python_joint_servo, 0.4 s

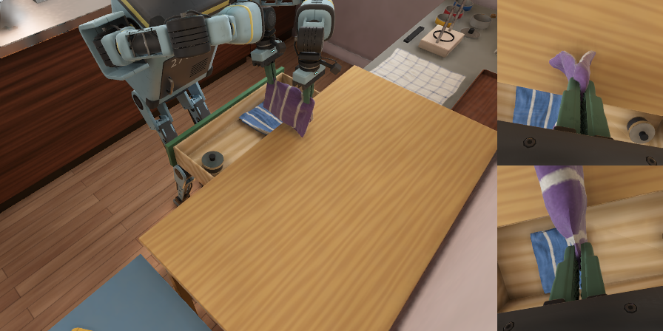R joints 137 -6 -101 97 -84 78 -78, 400 114 1033, 29 0 -96, 1 -100 0, 5. L joints 127 26 -99 89 -84 85 -118, 553 119 1031, 12 3 -99, 0 -100 -3, 3. Torso joints 438. Base. Camera 988 -658 1745, -42 47 -78, 74 68 1
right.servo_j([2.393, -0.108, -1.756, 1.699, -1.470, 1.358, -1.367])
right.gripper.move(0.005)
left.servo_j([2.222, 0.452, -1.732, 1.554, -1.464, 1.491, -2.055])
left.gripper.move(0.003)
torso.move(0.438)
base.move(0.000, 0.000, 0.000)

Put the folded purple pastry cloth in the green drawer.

right.servo_j([2.372, -0.160, -1.715, 1.917, -1.438, 1.339, -1.104])
right.gripper.move(0.002)
left.servo_j([2.202, 0.563, -1.736, 1.921, -1.431, 1.478, -1.808])
torso.move(0.440)
